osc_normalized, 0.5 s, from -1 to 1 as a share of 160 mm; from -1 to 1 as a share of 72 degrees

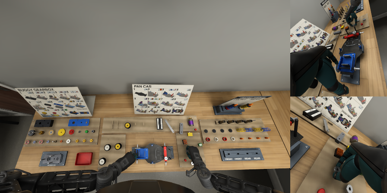R 115 -317 15, 0 0 -100, 100 -7 0, 7, tips 15 31 124, 16 62 125, 7 44 67, -10 42 58. L 81 94 110, 0 0 -100, -58 82 0, 48, tips 15 -3 125, 15 -90 126, 6 -43 74, -10 -40 66. Base. Head 0 69. Camera 216 0 887, 36 0 -93, 0 -100 0

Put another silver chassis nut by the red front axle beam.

[0.010, 0.116, 0.474, 0.000, 0.000, 0.072, 1.00, 0.006, -0.004, 0.000, 0.000, 0.000, 0.000, 0.000, 0.000, -0.015, 0.000, 0.002, -0.009, 0.000, 0.000, 0.000, 0.000, 0.000, 0.000, -0.01, 0.000, 0.000, 0.000, 0.000, 0.000, 0.000, 0.000, 0.000, 0.000, 0.000, 0.000, 0.000, 0.000, 0.000, 0.000, 0.000, 0.000]
